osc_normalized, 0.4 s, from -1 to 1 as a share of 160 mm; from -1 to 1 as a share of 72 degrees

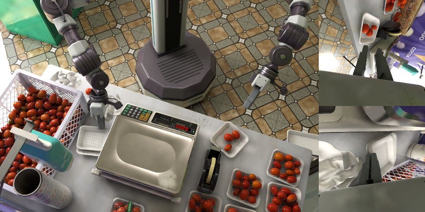R 498 -589 27, 51 -27 -82, 72 -38 58, 2. L 684 -57 115, 37 -69 -62, 23 -58 78, 22. Camera 994 -534 1156, -40 16 -90, 41 91 -2

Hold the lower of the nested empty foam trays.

[0.016, 0.006, 0.043, -0.004, -0.006, -0.007, 0.99, 0.000, 0.000, 0.000, 0.000, 0.000, 0.000, 0.58]
